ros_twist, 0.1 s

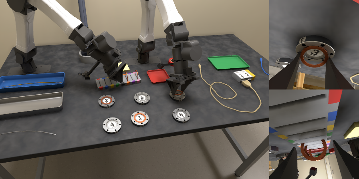R 230 136 857, -10 71 -70, -99 -13 1, 66. L 364 385 849, 47 12 -87, -26 97 -1, 47. Camera 908 60 1393, -72 17 -67, 20 98 4

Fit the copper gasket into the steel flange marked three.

right_twist: {linear: {x: 0.005, y: 0.028, z: 0.006}, angular: {x: 0.05, y: -0.04, z: -0.02}}
right_gripper: {position: 0.066}
left_twist: {linear: {x: 0.000, y: 0.000, z: 0.000}, angular: {x: 0.00, y: 0.00, z: 0.00}}
left_gripper: {position: 0.045}
